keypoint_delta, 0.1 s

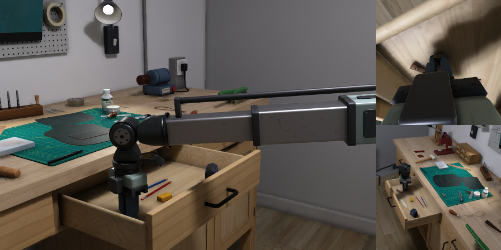R -147 485 978, 0 100 0, -71 0 70, 15. Camera 497, 0 25 97, 100 0 0

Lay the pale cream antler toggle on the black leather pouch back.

R500489500489500511511500489
